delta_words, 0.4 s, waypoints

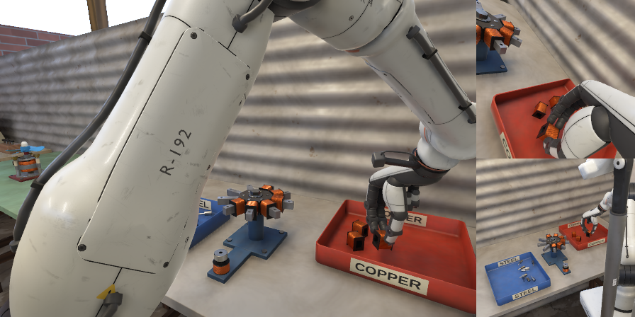R 332 323 557, -1 100 0, 4 0 100, 25, tips 22 42 176, 33 89 178, 9 89 178, -14 61 79, -31 60 72. Base. Camera 414, -1 24 97, 100 3 0

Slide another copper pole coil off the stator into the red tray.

R right 4 down 45 near 1 tipright 1 close 15t501512497i499493498m500495498r500500500l501500500 B500500500
